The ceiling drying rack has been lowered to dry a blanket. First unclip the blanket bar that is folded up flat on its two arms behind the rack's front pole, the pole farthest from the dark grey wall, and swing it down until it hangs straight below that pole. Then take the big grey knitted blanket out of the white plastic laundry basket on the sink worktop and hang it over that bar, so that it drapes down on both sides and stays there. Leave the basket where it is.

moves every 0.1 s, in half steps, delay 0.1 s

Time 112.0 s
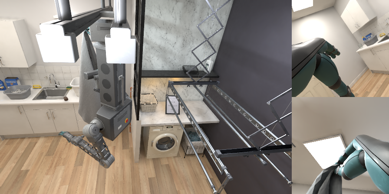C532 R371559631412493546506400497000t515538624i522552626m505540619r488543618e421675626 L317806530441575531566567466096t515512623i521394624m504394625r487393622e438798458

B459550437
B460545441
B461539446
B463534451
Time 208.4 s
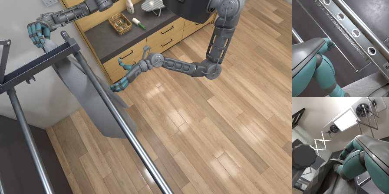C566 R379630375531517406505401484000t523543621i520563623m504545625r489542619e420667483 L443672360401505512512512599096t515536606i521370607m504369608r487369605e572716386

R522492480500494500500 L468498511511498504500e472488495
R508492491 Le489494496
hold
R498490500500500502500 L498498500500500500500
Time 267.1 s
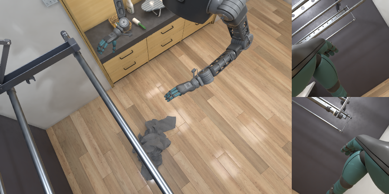C566 R412731440458576451444435448096t515488623i521606624m504606625r488607621e431671558 L520740355445579473571561535096t515521618i521385619m504385621r488384616e631717435

R521494471478486496500e512528500
R526494470477486494500e516534501
R532498469475484492500e516536501
R534498469475482492500e514534499
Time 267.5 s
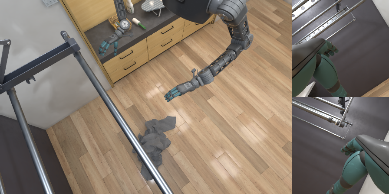C566 R415729435464570438447430452096t515488623i521606624m504606625r488607621e433676558 L520740355445579473571561535096t515521618i521385619m504385621r488384616e631717435

R537502472477478490500e518534501
R541506475478476488500e522536502
R544514479480476486500e526538503
R548520484484476487500e528540503
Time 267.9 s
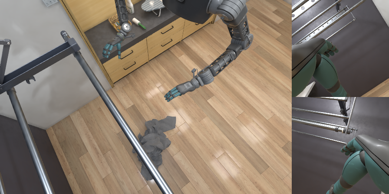C566 R424729427481559422448426457096t515488623i521606624m504606625r488607621e436683558 L520740355445579473571561535096t515521618i521385619m504385621r488384616e631717435

R549528488488476486500e532540504
R548538494495476485500e536540504
R549550501499478482500e540540505
R546560506505480481500e543540508
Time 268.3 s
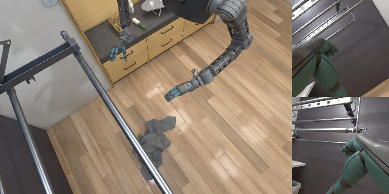C566 R435734425500553415448428454096t515488623i521606624m504606625r488607621e443691558 L520740355445579472571561535096t515521618i521385619m504385621r488384616e631717435

R545572512510482479500e547538508
R539580519516486480500e551534509
R536592529520490479500e553532509
R530600538526496478500e557530512
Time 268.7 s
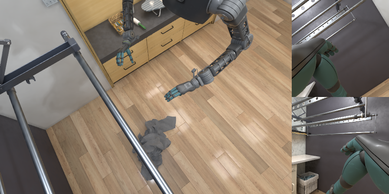C566 R445749427518557420445438443096t515488623i521606624m504606625r488607621e452699560 L520740355445579473571561535096t515521618i521385619m504385621r488384616e631717435

R524608547530502479500e559528512
R520612556534506478500e563524513
R515616566538512478500e565522512
R509616577540518481500
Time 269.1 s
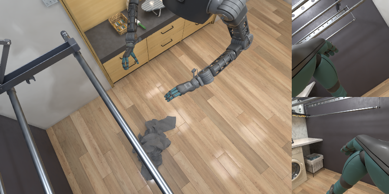C566 R450771437528569433437460433096t515488623i521606624m504606625r488607621e464705562 L520740355445579473571561535096t515521618i521385619m504385621r488384616e631717435

R507614587540524483500
R505610596541528485500e569512512
R506606605541532485500e565508512
R500602616543536489500e563504511
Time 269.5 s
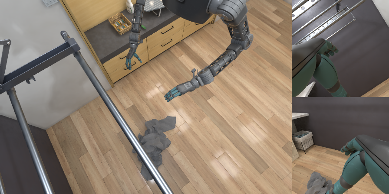C566 R452794454529581449424488436096t515488623i521606624m504606625r488607621e477708565 L520740355445579473571561535096t515521618i521385619m504385621r488384616e631717435

R504596625540538491500e565500510
R505578621537538496500e562498507
R505568623535538500500e560496507 L500500500
R507558623532538504500e558494506
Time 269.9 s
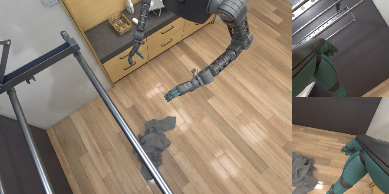C566 R452814479524591467410508458096t515488623i521606624m504606625r488607621e490708567 L520740355445579473571561535096t515521618i521385619m504385621r488384616e631717435

R507546619530536505500e554494506
R511536612527532507500e550492505
R512528606525530508500e544490504
R513520600521526508500e540490503
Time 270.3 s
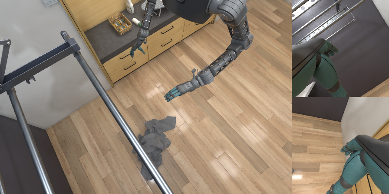C566 R453825504515597481402512484096t515488623i521606624m504606625r488607621e501707568 L520740355445579473571561535096t515521618i521385619m504385621r488384616e631717435

R513514590519524509500e536490502
R512508581517520509500e532492502
R510504567515518509500e528492501
R510502559511514508500e524492500
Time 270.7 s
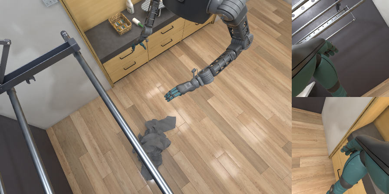C566 R455828523506600493400506503096t515488623i521606624m504606625r488607621e508705569 L520740355445579473571561535096t515521618i521385619m504385621r488384616e631717435

R508500544509510508500e518494499
R508500534507508505500e514496500
R504500521506506503500e508498499
R502500511
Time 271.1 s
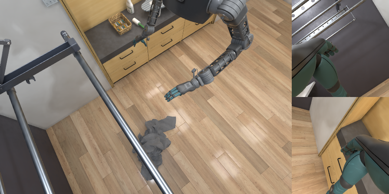C566 R456828534501600499401501511096t515488623i521606624m504606625r488607621e512703569 L520740355445579473571561535096t515521618i521385619m504385621r488384616e631717435

hold
hold
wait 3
R498498498
hold
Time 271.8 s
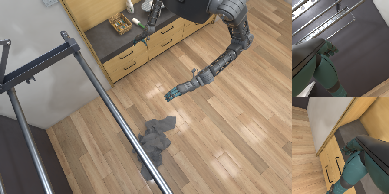C566 R457828535500600500401500513096t515488623i521606624m504606625r488607621e513703569 L520740355445579473571561535096t515521618i521385619m504385621r488384616e631717435

hold
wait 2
B500501502
B500502509
B501505518
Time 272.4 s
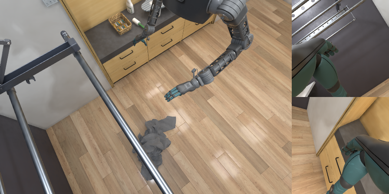C566 R457828535500600500401500512096t515488623i521606624m504606625r488607621e512703569 L520740355445579473571561535096t515521618i521385619m504385621r488384616e631717435

B502507527
B503510536
B504512545
B505514553
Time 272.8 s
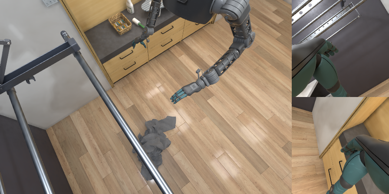C566 R454828526500600500400500505096t515488623i521606624m504606625r488607621e508703564 L531740351447579469568561540096t515521618i521385619m504385621r488384616e635717439

B506516560
B507518566
B509519572
B511520577
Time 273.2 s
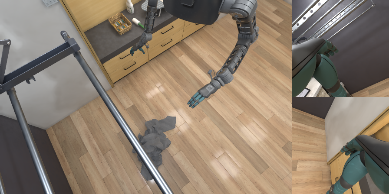C566 R451828508500600500400500491096t515488623i521606624m504606625r488607621e498703551 L552740345452579462562561549096t515521618i521385619m504385621r488384616e644717448

B512521581
B514522584
B516521587
B518520588
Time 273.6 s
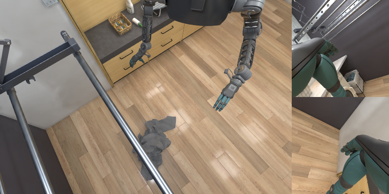C566 R452828473500600500406500467096t515488623i521606624m504606625r488607621e486703528 L590740340463579451548561563096t515521618i521385619m504385621r488384616e652717461

B519519588
B520518586
B521517584
B521514582
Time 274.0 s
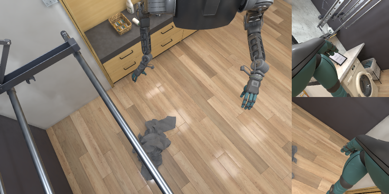C566 R459828436500600500417500444096t515488623i521606624m504606625r488607621e479703499 L625740342476579443530561573096t515521618i521385619m504385621r488384616e656717476

B520512578
B519510573
B518508567
B516507561
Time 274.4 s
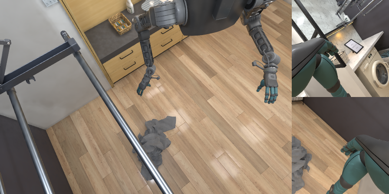C566 R471828405500600501431500427096t515488623i521606624m504606625r488607621e476703471 L654740350490579440513561578096t515521618i521385619m504385621r488384616e654717487

B514505554
B512503546
B510503537
B507502528
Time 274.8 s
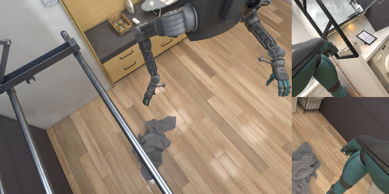C566 R482828384500600500444500417096t515488623i521606624m504606625r488607621e477703450 L671740359499579439501561579096t515521618i521385619m504385621r488384616e650717495

B505501520
B502500511
hold
hold
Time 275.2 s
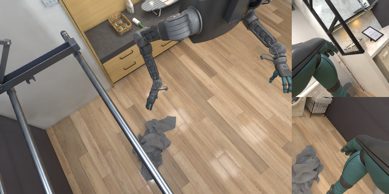C566 R487828377500600500449500414096t515488623i521606624m504606625r488607621e478703442 L677740364503579439496561579096t515521618i521385619m504385621r488384616e648717497

hold
hold
hold
hold
hold
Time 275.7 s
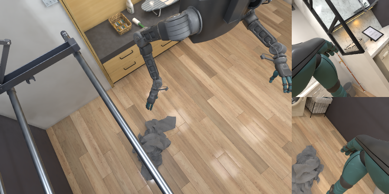C566 R486828377500600500449500414096t515488623i521606624m504606625r488607621e477703442 L677740364503579439496561579096t515521618i521385619m504385621r488384616e647717497

R500504500 L500504500
R500510500e500510500 L500510500e500510500
R500516500e498516500 L500516500e500518500
R500522500e498524502 L500524500e500526500
R500528500e500530500 L500528500e500530500
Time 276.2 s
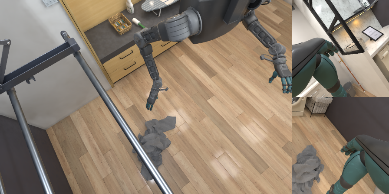C566 R487830377500600500449500414096t515488623i521606624m504606625r488607621e478705442 L677742364503579439496561579096t515521618i521385619m504385621r488384616e647719497

R500536500e500538500 L500536500e500538500
R500542500e500542500 L500542500e500542500
R500548500e502548498 L500550500e500544500
R500554500e507552497 L500554500e502542500
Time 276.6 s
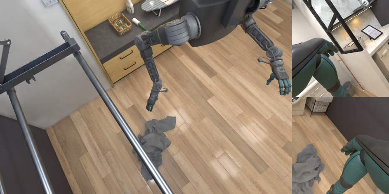C566 R486837377500600500449500414096t515488623i521606624m504606625r488607621e478712442 L677749364503579439496561579096t515521618i521385619m504385621r488384616e648726497

R500552500e507550497 L500552500e502542500
R500546500e502544498 L500544500e502542500
R500540500e498542500 L500540500e500542500
R500540500e498542500 L500540500e500544500
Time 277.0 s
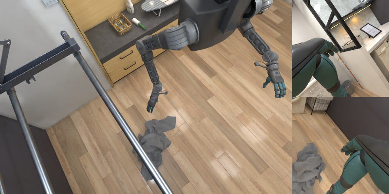C566 R486847377500600500449500414096t515488623i521606624m504606625r488607621e479722442 L677760364503579439496561579096t515521618i521385619m504385621r488384616e648735498

R500542500e500542502 L500542500e500544500
R500544500e500544500 L500544500e500544500
R500546500e500544500 L500544500e500544500
R500546500e500546498 L500546500e500544500
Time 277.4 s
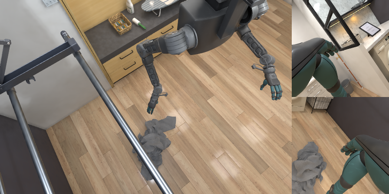C566 R487855377500600500449500414096t515488623i521606624m504606625r488607621e479731442 L677767364503579439496561579096t515521618i521385619m504385621r488384616e648744498

R500544500e500544500 L500544500e500544500
R500542500e500542502 L500542500e498544500
R500544500e500544500 L500544500e500544500
R500544500e500544500 L500544500e500544500
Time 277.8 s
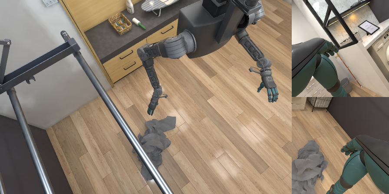C566 R487865377500600500449500414096t515488623i521606624m504606625r488607621e479740442 L677777364503579439496561579096t515521618i521385619m504385621r488384616e648753498

R500542500e498542500 L500542500e500544500
R500540500e498542502 L500540500e500544500
R500544500e500544500 L500546500e500544500
R500546500e502546500 L502546500e500544500
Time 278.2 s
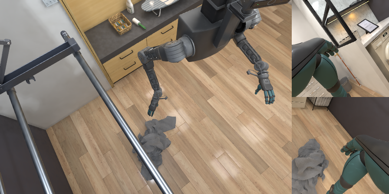C566 R487874377500600500449500414096t515488623i521606624m504606625r488607621e478749442 L677786364503579439496561579096t515521618i521385619m504385621r488384616e648762498

R500544500e500544500 L500544500e500544500
R500542500e498542502 L500540500e500544500
R500544500e500544500 L500544500e500544500
R500546500e500544500 L500546500e500544500
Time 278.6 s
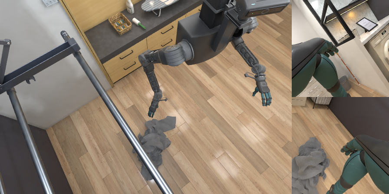C566 R487883377500600500449500414096t515488623i521606624m504606625r488607621e478758442 L677795364503579439496561579096t515521618i521385619m504385621r488384616e648771498

R500544500e500544500 L500544500e498544500
R500544500e500544500 L500544500e500544500
R498542500e500542502 L500542500e500544500
R500544500e500544500 L500544500e500544500
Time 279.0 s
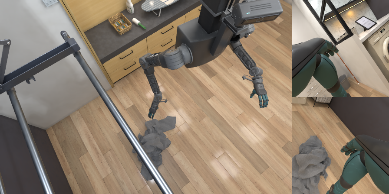C566 R487892377500600500449500414096t515488623i521606624m504606625r488607621e479767442 L677804364503579439496561579096t515521618i521385619m504385621r488384616e648780498

R500542500e498542500 L500542500e498544500
R500542500e500542500 L500544500e500544500
R500542500e500542500 L500542500e500544500
R500544500e500544500 L500542500e500544500
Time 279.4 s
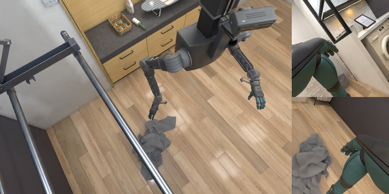C566 R486901377500600500449500414096t515488623i521606624m504606625r488607621e478776442 L677813364503579439496561579096t515521618i521385619m504385621r488384616e648789498

R500546500e500544500 L500544500e500544500
R500546500e500544500 L500546500e500544500
R500544500e500544500 L500546500e500544500
R500542500e500542502 L500542500e500544500
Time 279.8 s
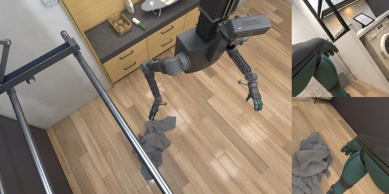C566 R486909377500600500449500414096t515488623i521606624m504606625r488607621e479785442 L677821364503579439496561579096t515521618i521385619m504385621r488384616e648798498

R500542500e500544500 L500544500e500544500
R500544500e500544500 L500544500e500544500
R500544500e500544500 L500544500e500544500
R500540500e498540502 L500538500e498544500
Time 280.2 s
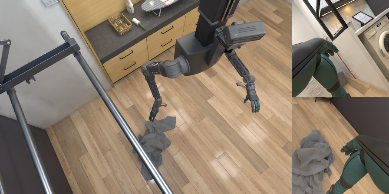C566 R487918377500600500449500414096t515488623i521606624m504606625r488607621e478794442 L677830364503579439496561579096t515521618i521385619m504385621r488384616e648807498

R500534500e493536503 L500532500e498544500
R500526500e493530503 L500526500e498538500
R500520500e496522501 L500520500e498526500
R500512500e500512500 L500514500e500514500
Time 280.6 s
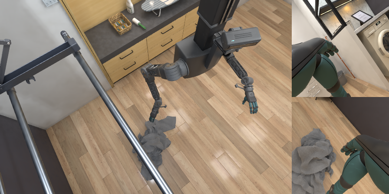C566 R486926377500600500449500414096t515488623i521606624m504606625r488607621e478802442 L677838364503579439496561579096t515521618i521385619m504385621r488384616e648816497

hold
hold
hold
hold
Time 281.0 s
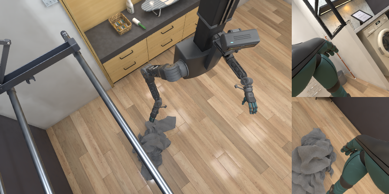C566 R486928377500600500449500414096t515488623i521606624m504606625r488607621e477803442 L677840364503579439496561579096t515521618i521385619m504385621r488384616e647817497

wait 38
R500502500
R500506500 L500506500
R500512500e500514500 L500514500e500514500
R500520500e498522502 L500522500e498526500
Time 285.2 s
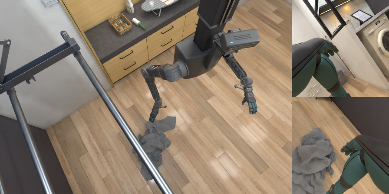C566 R486929377500600500449500414096t515488623i521606624m504606625r488607621e478803442 L677841364503579439496561579096t515521618i521385619m504385621r488384616e648817497

R500530500e498530502 L500528500e498534500
R500536500e498536500 L500534500e500536500
R500544500e500544500 L500544500e500542500
R500550500e502548498 L500550500e502544500
